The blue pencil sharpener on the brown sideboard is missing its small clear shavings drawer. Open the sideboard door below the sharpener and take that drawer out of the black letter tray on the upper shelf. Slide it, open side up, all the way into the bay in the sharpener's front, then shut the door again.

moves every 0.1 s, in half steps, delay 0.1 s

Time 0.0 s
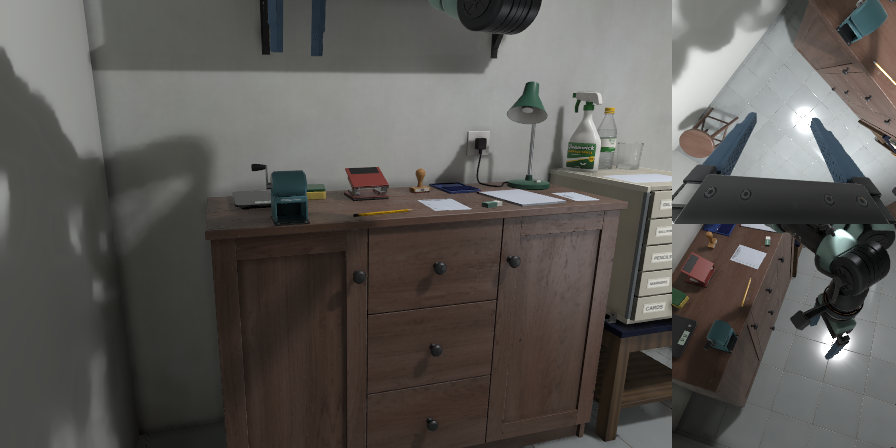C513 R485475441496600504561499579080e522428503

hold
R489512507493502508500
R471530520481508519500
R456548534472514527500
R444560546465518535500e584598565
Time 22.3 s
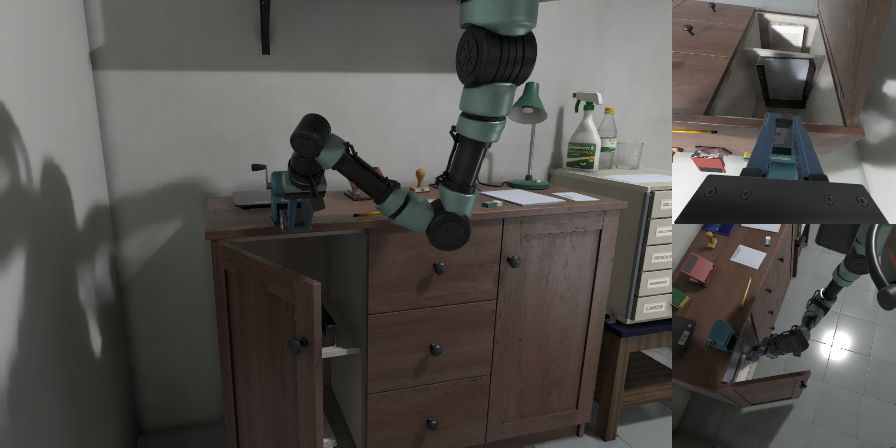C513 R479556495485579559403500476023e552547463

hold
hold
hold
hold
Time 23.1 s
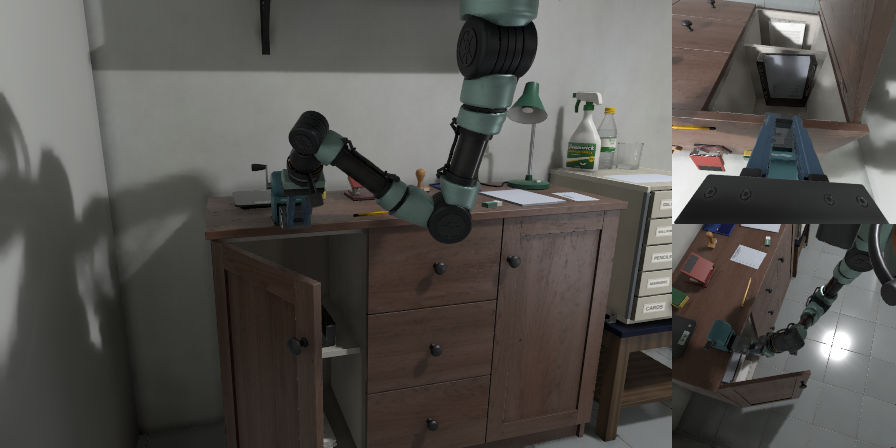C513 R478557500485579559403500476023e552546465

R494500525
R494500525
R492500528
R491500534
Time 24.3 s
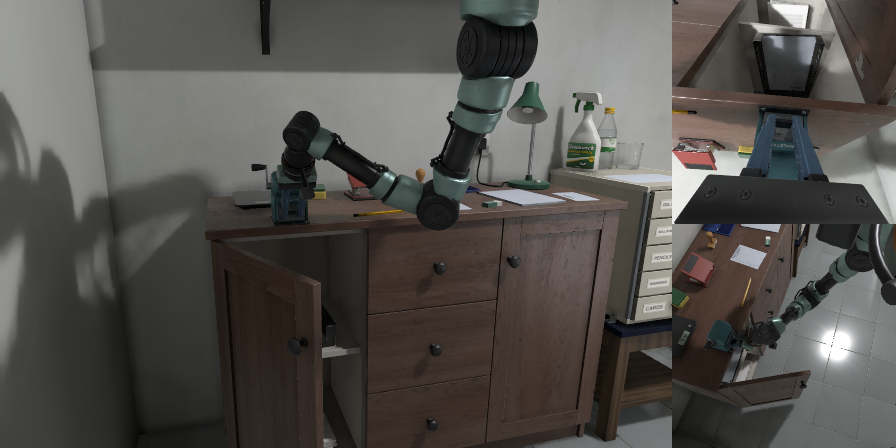C513 R474557518485579559403500476023e550542475

R498500508
hold
hold
R500502504
R499502502500502500514
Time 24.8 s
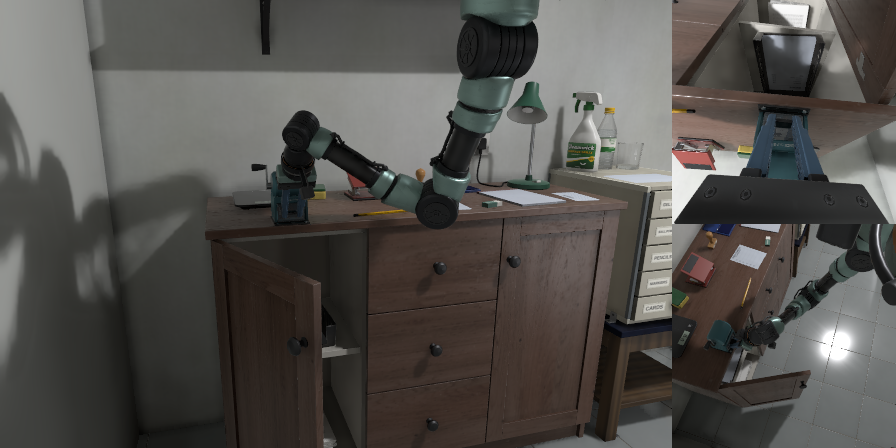C513 R474557518485579559403500475023e550542475

hold
R498502499
hold
R500500496
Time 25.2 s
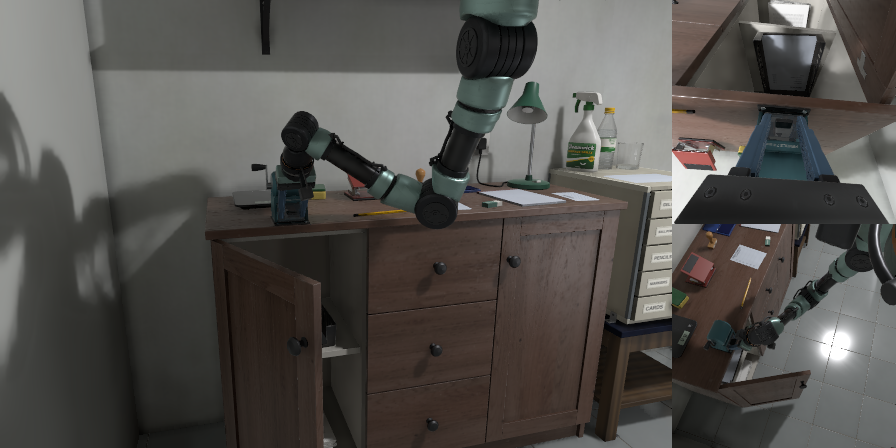C513 R474557518486579559403500476037e549541475

R508496479
R512492461502500501500e507508485
R505490442502498504500e506510478
R492490429501494505463
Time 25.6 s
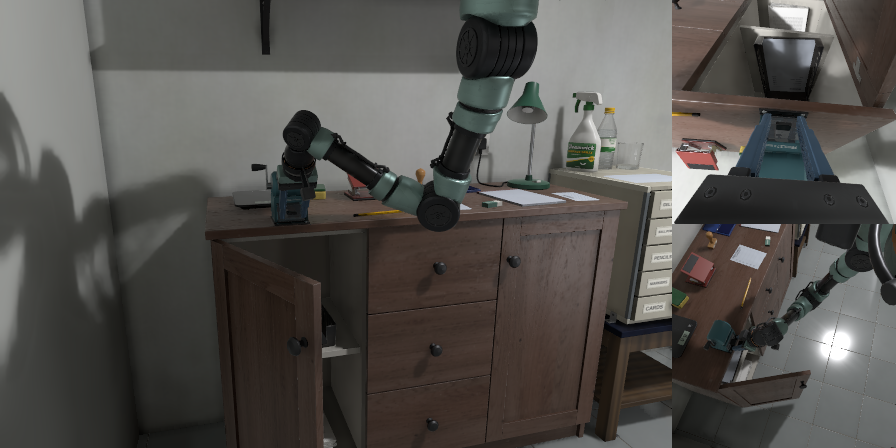C513 R475556512485579560403500476037e551543472

R464496417502484513500
R442500411504476516500
R432504405504474516500
R433506403504476512500e482496496
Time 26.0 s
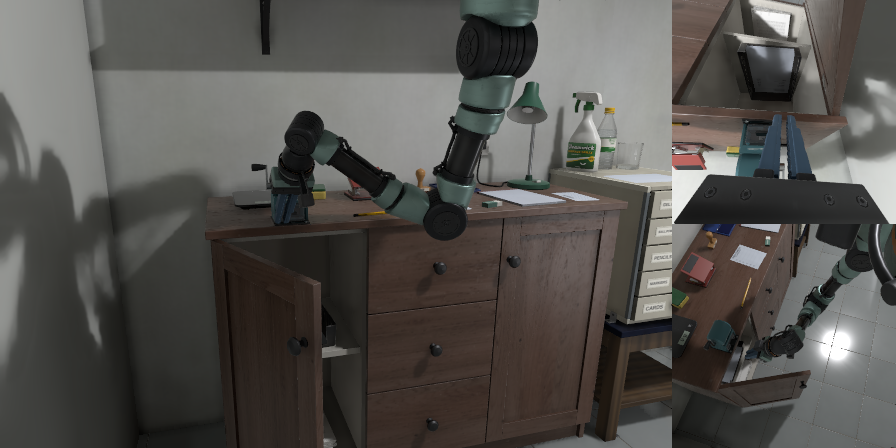C513 R466555493469575558407491463000e550545464

R436512400504480509500e470490507
R441520401503484507500e462490505
R453536401499490502500e456490495
R468552406497498498500e456490487
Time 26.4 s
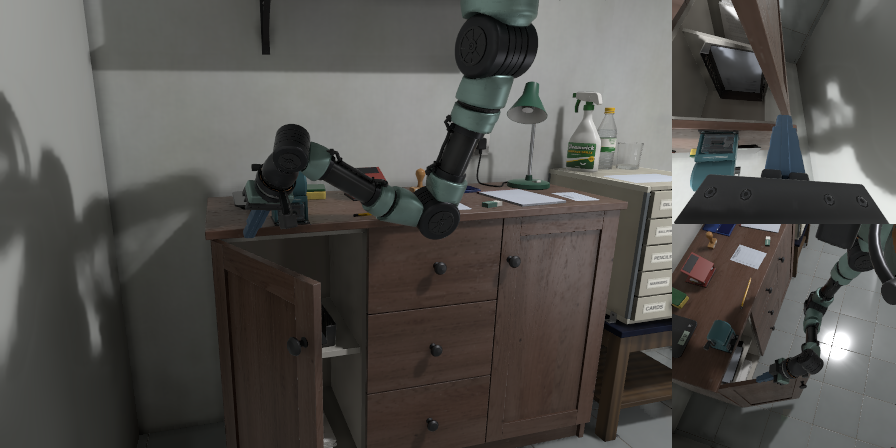C513 R453559471457572555414487451000e541543465

R500570423495512492500e467494477
R532582444493522484500e477498472
R555570468495526481500
R566548491498524480500
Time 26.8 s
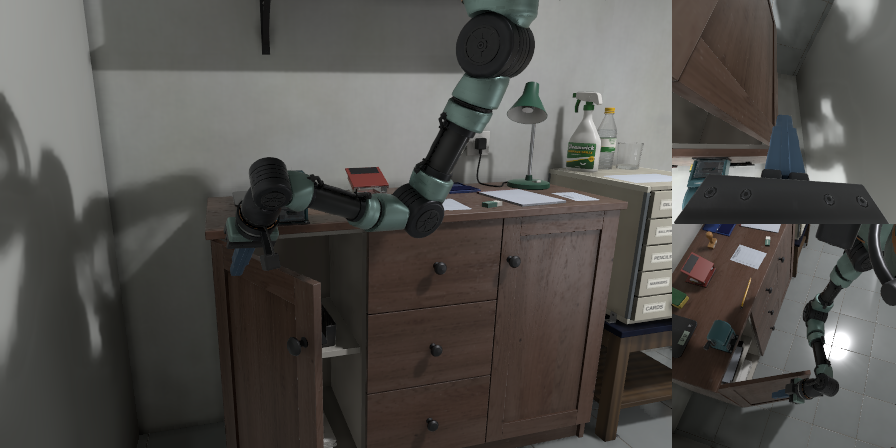C513 R455574456470576557408493461000e536542459

R557526511498514487500
R543510522499506495500
R534502528
R532500531
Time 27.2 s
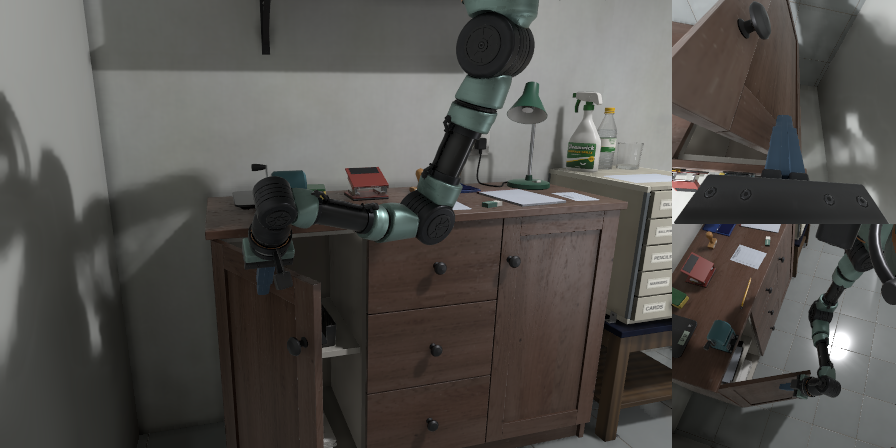C513 R467579458481579559405500470000e545546456

R539500540
R541498541500502500500
R544496550500504500500
R549498562
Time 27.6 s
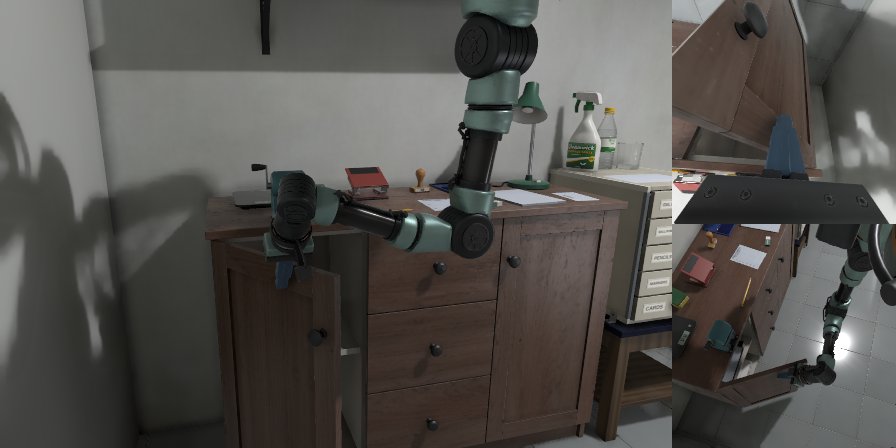C513 R474579466481579558405500470000e557548443

R554500577503502499500
R548502579503504499500
R539502582
R530500581
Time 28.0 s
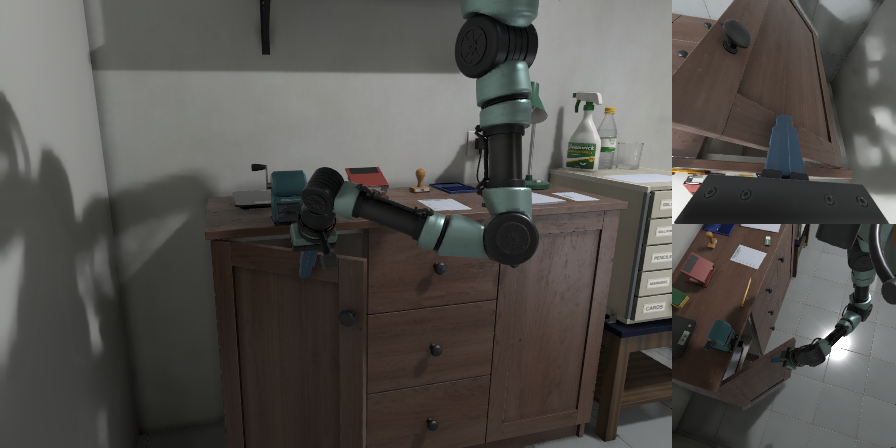C513 R485579483483579559404500472000e567546426

R525498583500504500500
R519500584
R511500582
R505500576501502498500
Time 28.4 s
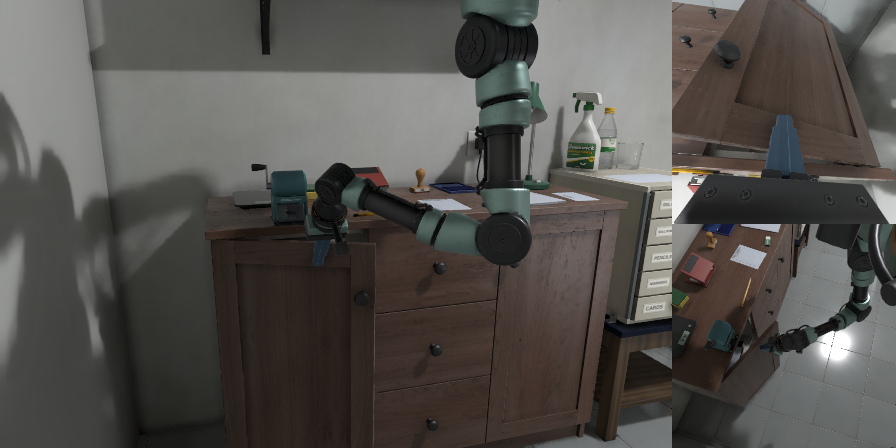C513 R490579502484579559403499474000e565547431

R500500566
R496500556500502500500
R495500546
R496500537500502500500
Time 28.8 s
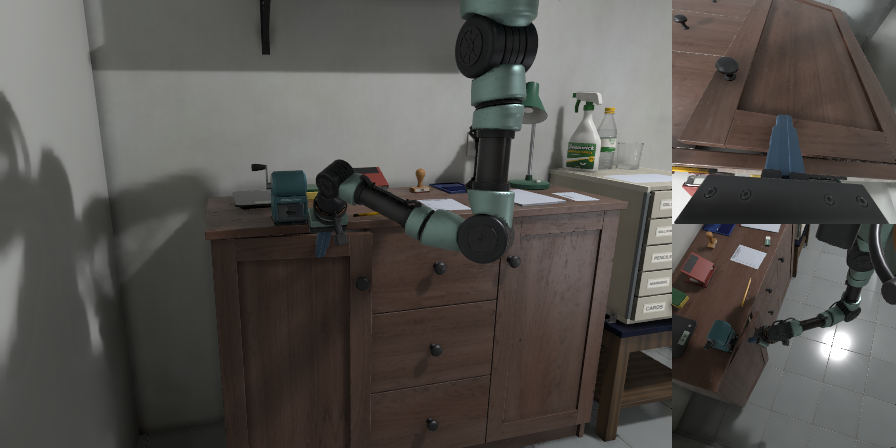C513 R490579516485579559403500475000e561548440

R497500528
R495500523
R496500514
hold
